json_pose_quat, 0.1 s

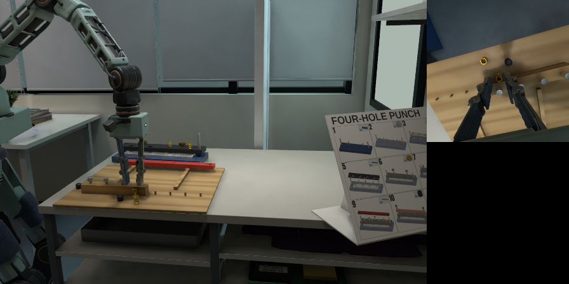R 523 -255 72, 0 0 -100, -97 23 0, 28. Base. Camera 684 -1317 439, 6 97 -25, 100 -7 -2
{"arm": {"position": [0.523, -0.255, 0.072], "rotation": [0.000, -0.622, 0.783, 0.001], "gripper": 0.028}, "base": [0.000, 0.000, 0.000]}

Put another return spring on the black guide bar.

{"arm": {"position": [0.522, -0.256, 0.062], "rotation": [0.002, -0.618, 0.786, 0.007]}}
